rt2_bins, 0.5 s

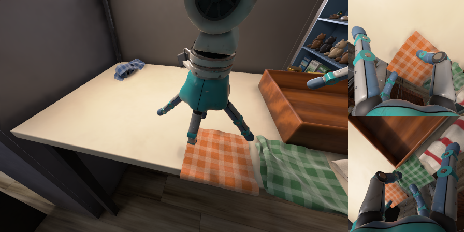R 401 -237 172, 28 0 -96, -96 2 -28, 26, tips 0 -20 123, 90 0 114, 0 20 123, -96 0 109. L 374 22 78, 9 2 -100, 98 -15 9, 58, tips 0 36 123, 90 0 114, 0 -35 123, -96 0 108. Base. Head 14 40. Camera 159 21 282, 74 19 -65, 25 -97 0

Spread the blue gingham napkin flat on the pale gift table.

0 128 128 128 128 128 128 202 128 128 128 128 128 128 128 128 128 128 128 128 143 165 154 139 115 91 138 128 128 128 128 128 128 128 128 128 128 128 128 128 128 128 128 128
